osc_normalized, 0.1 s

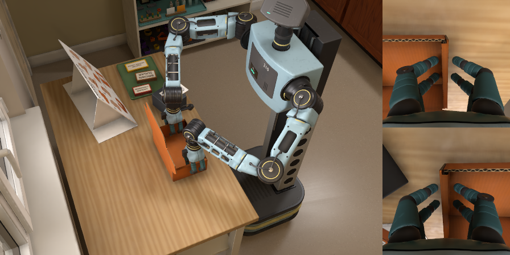R 462 -91 41, 0 -5 -100, 0 100 -5, 27, tips 18 -22 131, 19 21 131, -19 21 131, -19 -21 131. L 461 138 55, 0 4 -100, 0 100 4, 24, tips 19 18 128, 19 -22 129, -19 -21 130, -19 17 128. Base. Camera 868 1011 1477, -26 -58 -77, -92 39 1

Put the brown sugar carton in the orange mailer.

[-0.020, -0.076, 0.125, 0.000, 0.000, 0.000, -0.41, 0.000, -0.018, -0.004, 0.000, 0.007, -0.004, 0.000, 0.000, 0.000, 0.000, -0.008, 0.001, -0.021, 0.048, 0.115, -0.044, -0.013, -0.100, 0.40, 0.000, 0.000, 0.000, 0.000, 0.000, 0.000, 0.000, 0.000, 0.000, 0.000, 0.000, 0.000, 0.000, 0.000, 0.000]
